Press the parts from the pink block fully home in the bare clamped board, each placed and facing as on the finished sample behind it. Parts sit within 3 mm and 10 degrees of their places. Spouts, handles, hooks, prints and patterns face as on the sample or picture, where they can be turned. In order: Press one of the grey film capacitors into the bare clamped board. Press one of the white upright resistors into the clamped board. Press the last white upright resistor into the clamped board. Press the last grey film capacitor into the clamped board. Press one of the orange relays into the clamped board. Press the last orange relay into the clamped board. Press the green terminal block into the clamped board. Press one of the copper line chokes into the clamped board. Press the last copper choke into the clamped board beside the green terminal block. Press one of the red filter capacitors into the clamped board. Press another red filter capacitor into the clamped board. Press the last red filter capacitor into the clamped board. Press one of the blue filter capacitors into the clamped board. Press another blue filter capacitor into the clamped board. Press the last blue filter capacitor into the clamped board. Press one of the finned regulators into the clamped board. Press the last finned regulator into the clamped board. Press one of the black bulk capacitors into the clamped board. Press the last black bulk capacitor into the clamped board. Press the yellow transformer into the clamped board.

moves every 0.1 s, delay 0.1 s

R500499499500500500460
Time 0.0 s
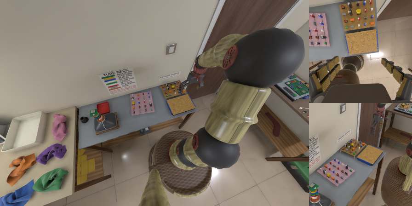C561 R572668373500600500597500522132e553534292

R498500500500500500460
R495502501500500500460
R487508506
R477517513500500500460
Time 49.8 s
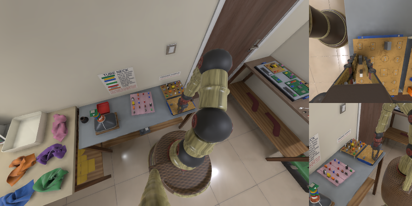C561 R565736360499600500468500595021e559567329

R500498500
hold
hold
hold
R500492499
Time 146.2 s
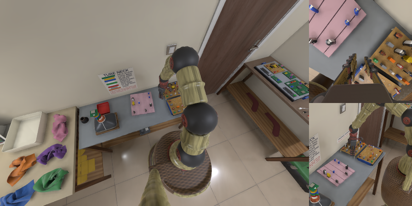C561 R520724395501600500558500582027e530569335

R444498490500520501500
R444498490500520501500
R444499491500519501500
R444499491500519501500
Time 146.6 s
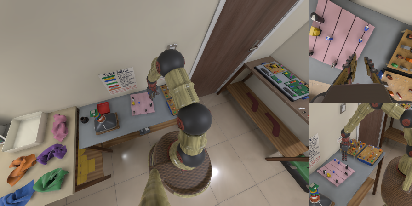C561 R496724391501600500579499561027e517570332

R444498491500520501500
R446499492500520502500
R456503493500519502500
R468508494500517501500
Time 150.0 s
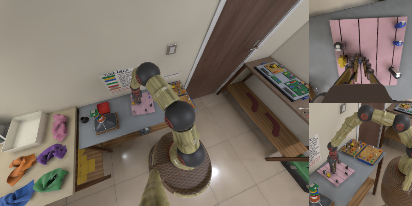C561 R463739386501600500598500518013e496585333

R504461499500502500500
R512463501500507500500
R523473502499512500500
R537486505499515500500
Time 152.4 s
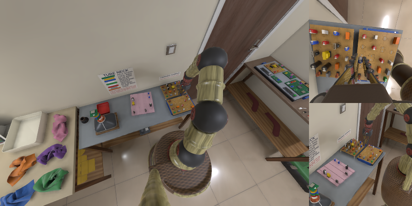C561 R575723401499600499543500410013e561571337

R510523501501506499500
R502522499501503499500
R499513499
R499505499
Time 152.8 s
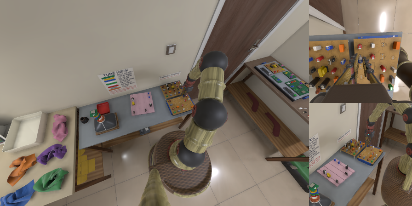C561 R581731401499600499532499405013e566578341

R499500498
hold
R499498499
hold
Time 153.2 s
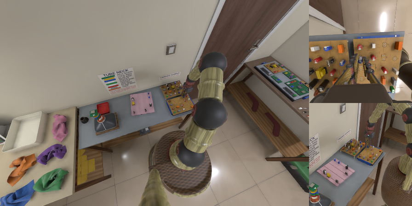C561 R581733401500600500532500405013e566579341

hold
R498498499
hold
R498498498
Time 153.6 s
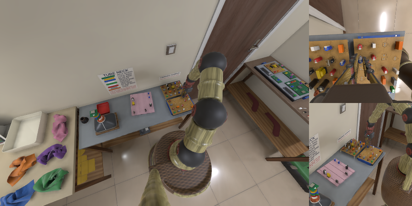C561 R581733401500600500532500405013e566579341

hold
R499498499
hold
R500499499
R500502499
R500504499
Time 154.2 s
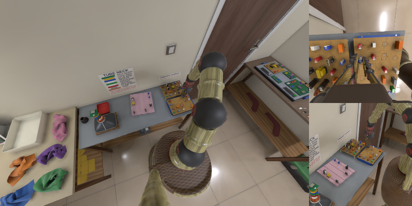C561 R581733401500600500532500405013e566579341

R499504499
R499504498
R499505498
R499507498
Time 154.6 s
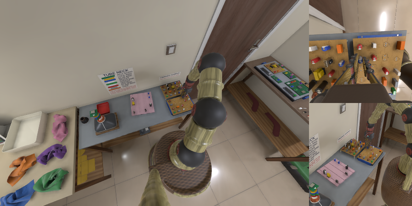C561 R581736401500600500532500405013e566580342

R499509497
R499510497
R499511496
R499510496
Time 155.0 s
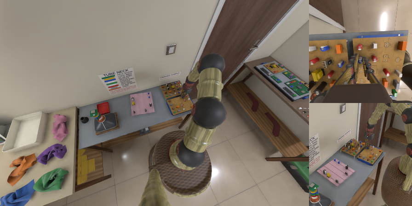C561 R581737402500600500532500405013e566582344

R499511496
hold
hold
R499506497
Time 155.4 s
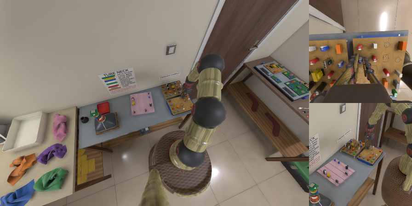C561 R581737403500600500532500405013e566582345

R499501498
R499499498
R499497499
hold
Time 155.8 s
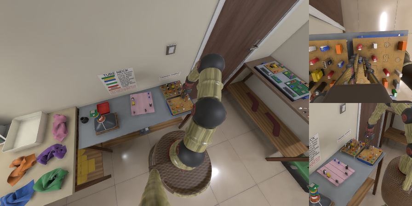C561 R581737401500600500532500405013e566581343

hold
R499497499500500500511
R499498499
hold
hold
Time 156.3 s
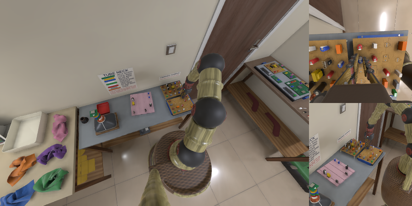C561 R581737401500600500532500405015e566581343

hold
hold
hold
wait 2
R499492499
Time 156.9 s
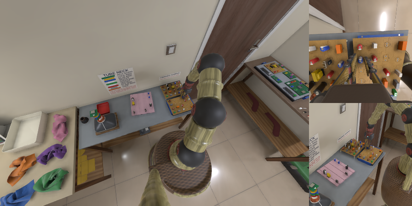C561 R581737401500600500532500405024e566581343

R498484499
R496472499500496500500
R491467498500491500500
R479475499500486500500
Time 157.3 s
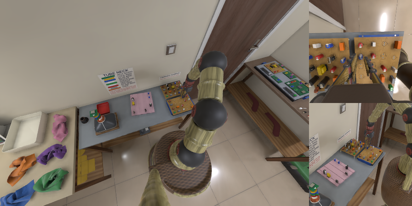C561 R580729401500600500536500407024e565577340

R466489499500482500503
R455497500499480500500
R450498501500480500500
R448498500500480500500
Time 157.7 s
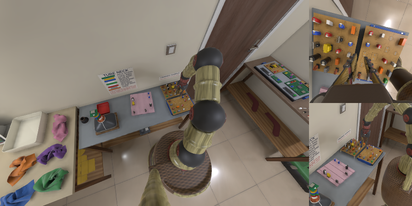C561 R564725402500600500559499419024e557572339

R448498499500480501500
R448498500500481501500
R449499500500481501500
R449499500500480501500
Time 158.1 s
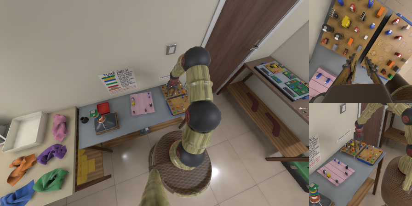C561 R542724402500600500580499440027e545571339

R449499500500480501500
R449498500500480501500
R449498500500480501500
R449498500500481501500
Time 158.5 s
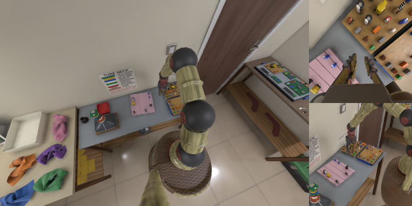C561 R521725403500600499594499467027e533572339

R450499500500481501500
R451499500501480501500
R453499501501480501500
R463503500500481501500
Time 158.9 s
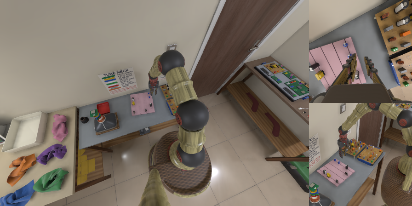C561 R499725403501600500600499496027e521574338

R474508500500483501500
R487512499500489501500
R496511499500495501500
R501506499500498501500
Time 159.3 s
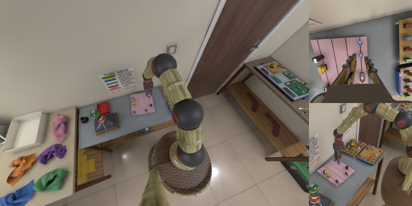C561 R489729404500600499599500517027e514579339

hold
hold
hold
hold
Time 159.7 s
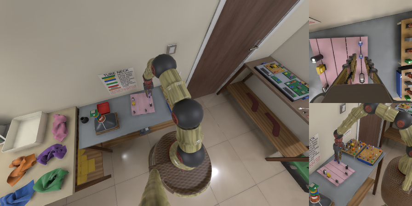C561 R489730404500600500598500518027e513580340

hold
R502499500
R503499500
hold
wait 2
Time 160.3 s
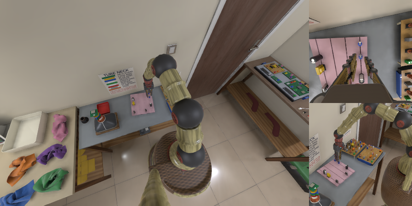C561 R489730404500600500598500517027e514580340

R501502499
R501507499
R501512499
R501515499
R501514499
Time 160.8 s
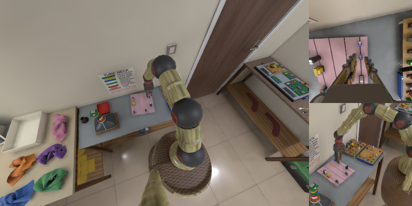C561 R489734404500600499598500517027e513583342

R501511499501500500473
R501506499
R501503499500500500500
hold
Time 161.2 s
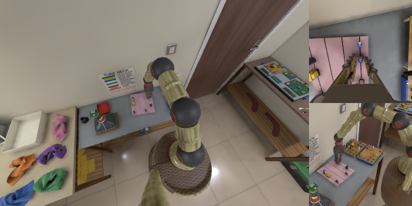C561 R490740403500600500598500517027e512586343

hold
R501498499
hold
hold
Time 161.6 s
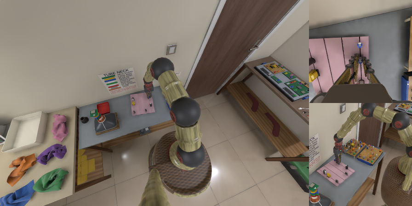C561 R489740404500600500598500517014e512587343

hold
hold
hold
R501493499
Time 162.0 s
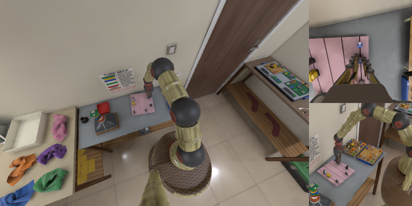C561 R489740404500600500598500517013e512587343

R501485499
R501471499
R503462498500502500500
R511464496500507500500
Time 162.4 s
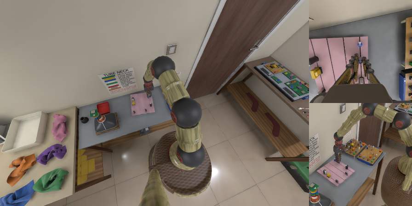C561 R490734403500600500598500517013e513582341

R521473492499513500500
R534485488499517500500
R545494485499518500500
R551499482500519500500
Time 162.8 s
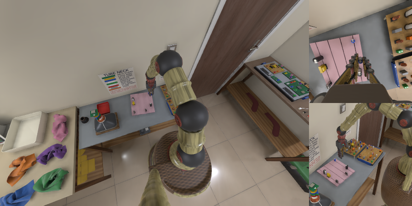C561 R498722401500600500600500501013e519572336

R552499482500519500500
R552498481500518499500
R551498481499518499500
R551499481499518499500
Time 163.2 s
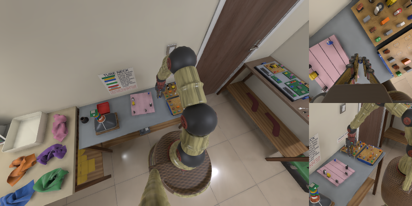C561 R519722393499600500596501473013e531567333

R552499482500518499500
R552499482500519499500
R552498482500519499500
R551498482500518499500
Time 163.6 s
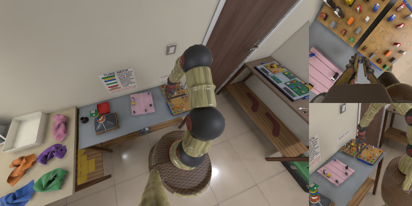C561 R541723385499600500585501447013e543564330

R551499481499518499500
R551499481500519499500
R551499481500519499500
R551499482500518499500
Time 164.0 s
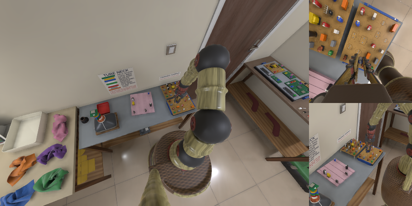C561 R562723378499600500567501426013e555562327

R550499482499518499500
R545500484499518499500
R536504487500518499500
R522514492500513499500
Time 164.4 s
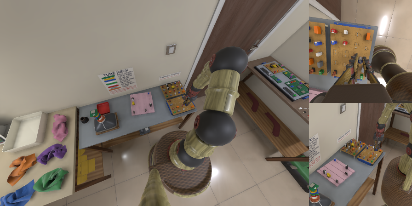C561 R583723370499600500545500411013e567561323

R510523496500508499500
R502522499
R500514500
hold
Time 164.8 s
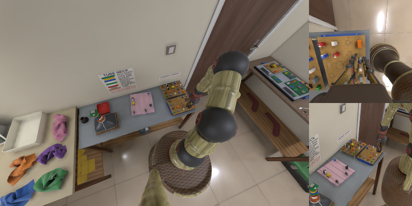C561 R589731368499600499532500405013e572567326

R499500498
hold
hold
hold
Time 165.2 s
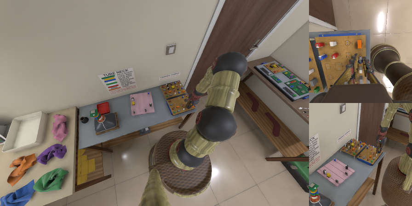C561 R589733368500600500532500405013e572569327

hold
R499498499
R498498499
R498498499
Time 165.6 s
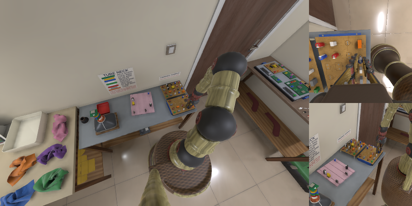C561 R589733368500600500532500405013e572569327

hold
hold
R499501499
R499503499
R499504499
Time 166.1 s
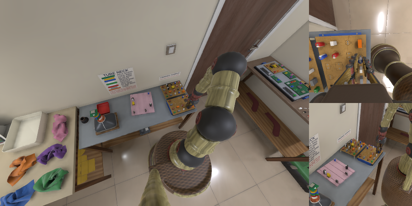C561 R589733368500600500532500405013e572569328

R500504499
R500505498
R499506498
R498508497
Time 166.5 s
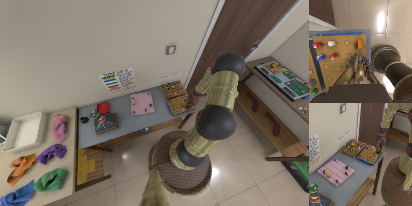C561 R589736368500600500532500405013e573571329

R498511497
R498512496
R498510496
hold
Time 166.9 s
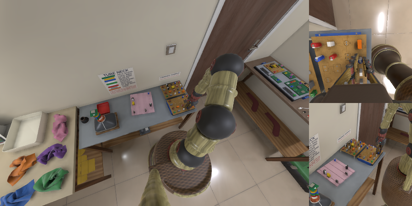C561 R589737369500600500532500405013e573572330

hold
R498506497
R499501498
R499499499
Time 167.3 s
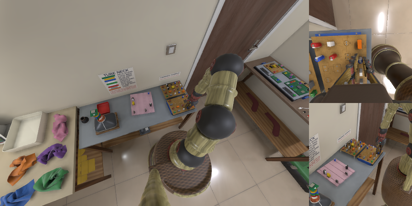C561 R589737369500600500532500405013e573572331

R499497499
hold
R499496499
hold
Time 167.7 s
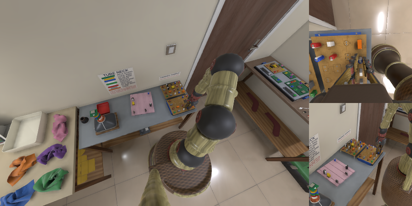C561 R589737368500600500532500405013e573572329

hold
R499497499500500500511
R499498499
hold
hold
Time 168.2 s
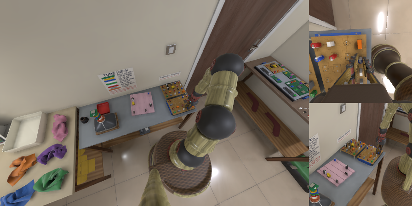C561 R589737368500600500532500405013e573572329

hold
hold
hold
hold
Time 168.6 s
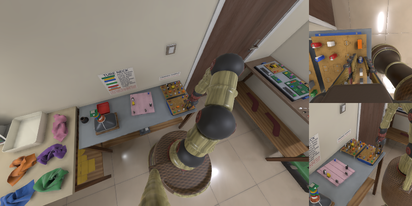C561 R589737368500600500532500405024e573571329

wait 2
R499492499
R499485499
R496474501500497500500
R490468504500493500500
